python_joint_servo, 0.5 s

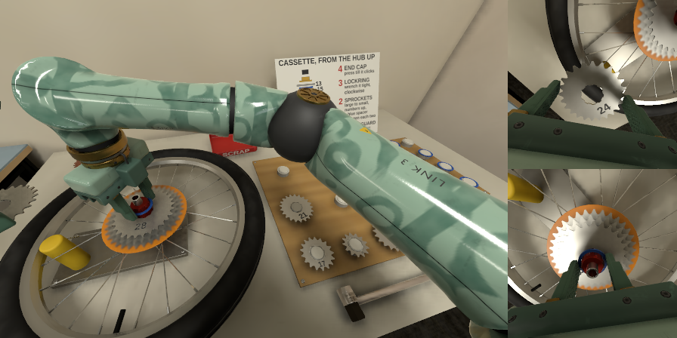R joints 110 -14 -84 66 133 -118 61, 478 144 138, 0 1 -100, 86 -50 -1, 43. L joints 141 63 -112 107 147 -117 31, 482 339 194, 0 1 -100, -77 -64 -1, 99. Torso joints 208. Base. Head -14 43. Camera 206 -20 440, 71 -18 -68, -25 -97 0
right.servo_j([1.918, -0.251, -1.459, 1.146, 2.322, -2.067, 1.063])
right.gripper.move(0.043)
left.servo_j([2.453, 1.100, -1.963, 1.873, 2.563, -2.046, 0.539])
left.gripper.move(0.099)
torso.move(0.208)
base.move(0.000, 0.000, 0.000)
head.move(-0.248, 0.751)

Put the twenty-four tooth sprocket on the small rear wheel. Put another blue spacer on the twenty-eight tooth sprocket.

right.servo_j([1.893, -0.249, -1.468, 1.158, 2.293, -2.048, 1.058])
right.gripper.move(0.033)
left.servo_j([2.453, 1.099, -1.963, 1.873, 2.564, -2.047, 0.540])
left.gripper.move(0.089)
